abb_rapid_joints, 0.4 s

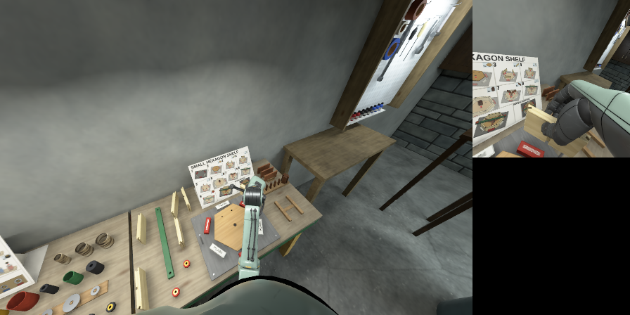R joints -21 6 114 -5 -73 30, 608 222 218, 16 30 -94, 99 -8 15, 12, tips 23 41 148, 31 73 150, 8 71 149, -13 51 67. Torso joints 792. Base. Head 28 42. Camera 104 39 939, 66 34 -67, 46 -89 0
MoveAbsJ [-21.4,6.5,114.5,-5.3,-72.8,30.3], vmax, fine, tool0;
g_MoveTo 11.7;
Set_thumb [23.1,40.9,147.8];
Set_index [30.8,72.8,150.5];
Set_middle [8.1,70.8,149.4];
Set_ring [-13.4,51.4,67.0];
Set_torso [792.1];
Set_base [0.0,0.0,0.0];
Set_head [27.6,42.0];

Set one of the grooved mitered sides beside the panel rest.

MoveAbsJ [-12.1,8.1,111.1,-4.1,-71.0,29.3], vmax, fine, tool0;
g_MoveTo 0.0;
Set_thumb [24.4,65.0,138.8];
Set_index [28.5,58.5,145.5];
Set_middle [7.2,58.2,143.1];
Set_ring [-13.3,50.6,67.5];
